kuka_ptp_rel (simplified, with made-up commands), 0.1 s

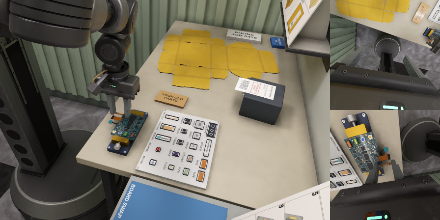R joints 94 26 -114 123 -69 -9 100, 407 -184 37, 0 0 -100, -100 8 0, 35. L joints 127 23 -93 133 -74 33 -156, 362 136 308, 0 0 -100, 0 -100 0, 110. Torso joints 716. Base. Camera 637 -710 530, -14 75 -65, 98 21 4

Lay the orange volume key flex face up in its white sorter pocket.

R: PTP_REL {A1 0.19, A2 0.02, A3 0.09, A4 0.14, A5 -0.08, A6 0.19, A7 0.12}
R: GRIP(29.7)
